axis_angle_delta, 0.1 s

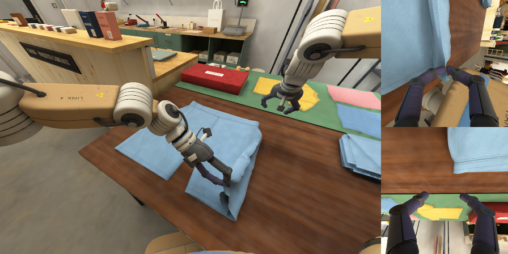R 491 -458 927, 33 -34 -88, 71 71 0, 64, tips 0 -41 146, 0 40 146. L 243 -133 898, -50 -58 -64, -42 -48 77, 0, tips 0 11 143, 0 -5 142. Base. Camera 117 -17 1247, 71 -13 -69, -18 -98 0

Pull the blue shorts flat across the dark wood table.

right gripper: 6.5; thumb: 0.0 0.0 0.0; index: 0.0 0.0 0.0
left position: -0.5 -0.8 -0.1; rotation: 0.01 0.06 -1.00 1.3; thumb: 0.0 -2.5 -1.5; index: 0.0 3.2 -2.2
base: 0.2 0.3 1.1
